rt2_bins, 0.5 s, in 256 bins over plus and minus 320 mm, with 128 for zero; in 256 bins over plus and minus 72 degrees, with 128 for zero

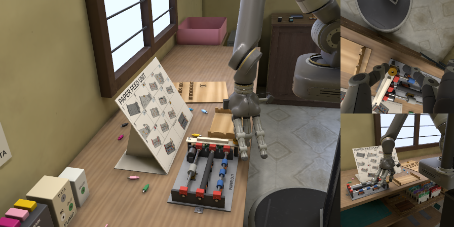R 303 320 81, -1 3 -100, -48 88 3, 34, tips 0 -33 177, 30 124 157, 0 25 178, -30 124 157. Base. Camera 145 1276 686, 35 -81 -46, -93 -37 -6

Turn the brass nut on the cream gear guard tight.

0 142 129 128 128 128 128 206 128 128 128 128 128 128 128 128 128 128 128 128 128 128 128
